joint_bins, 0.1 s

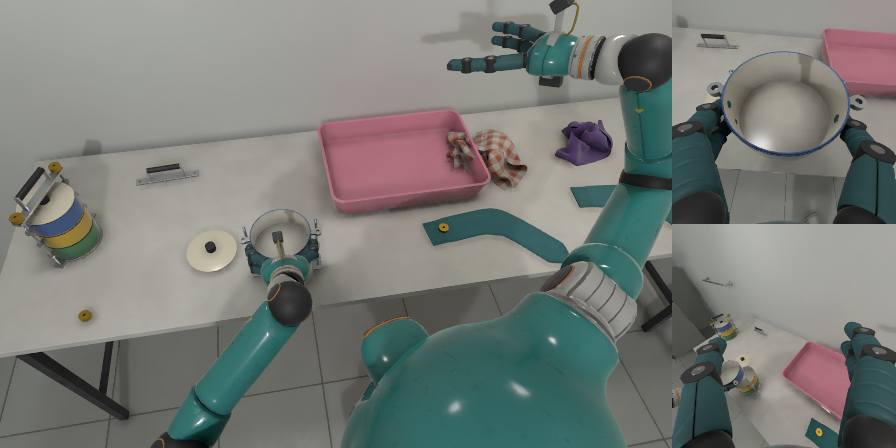R joints 26 83 49 125 -93 84 -57, 386 -376 572, 93 21 -29, 20 -98 -9, 126, tips 0 -75 146, 12 74 147, -12 74 147. L joints 51 29 -45 125 16 -83 138, 485 -12 201, 74 -38 -56, -45 -89 0, 113, tips 0 67 146, 12 -66 147, -12 -62 147. Torso joints 481. Base. Camera 16 219 987, 46 -37 -81, -62 -78 0

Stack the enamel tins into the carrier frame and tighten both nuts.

128 128 128 128 128 128 128 255 128 128 128 128 128 128 128 128 128 131 125 128 120 129 131 126 200 128 128 128 128 128 128 128 128 128 128 128 128 128
